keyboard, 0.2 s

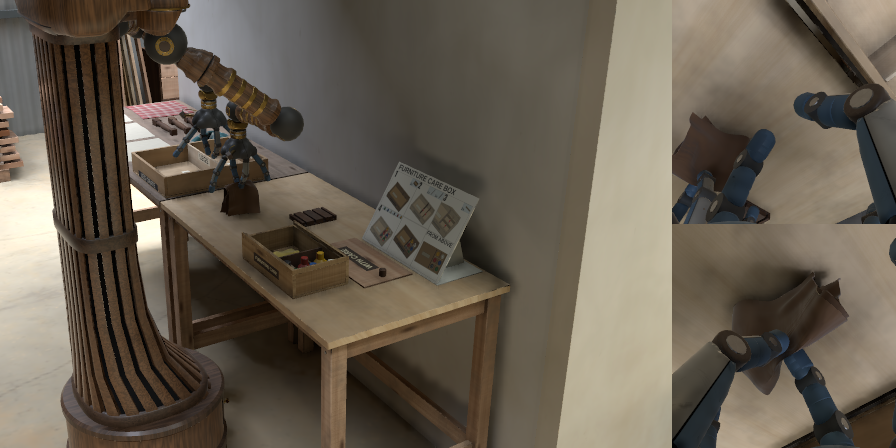R -347 1071 2935, 0 100 0, -55 0 84, 1, tips 0 -8 179, 115 0 177, 0 13 179, -116 0 177. L -475 1007 3106, 0 100 0, -55 0 84, 32, tips 0 26 179, 146 0 158, 0 -26 179, -146 0 158. Base. Camera 2045, 0 39 92, 100 -1 0

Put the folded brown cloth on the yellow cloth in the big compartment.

R> d3 r29 s8 x1
